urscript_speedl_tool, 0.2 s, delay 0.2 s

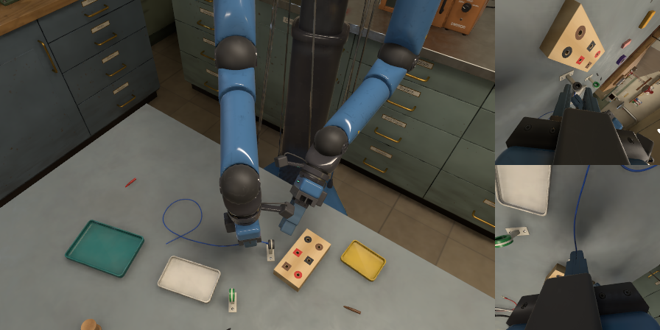R 5 768 414, 9 100 1, -14 0 99, 0. L 91 753 443, -45 62 -64, 2 -71 -70, 26. Base. Camera 826, 0 77 64, 100 0 0

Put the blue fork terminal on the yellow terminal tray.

speedl(in_tool([-0.048, -0.011, 0.012, 0.00, 0.00, 0.00]), a=5) # right
rq_move(255) # right
speedl(in_tool([0.019, 0.003, 0.017, 0.00, 0.00, 0.00]), a=5) # left
rq_move(185) # left
set_base([0.000, 0.000, 0.00])
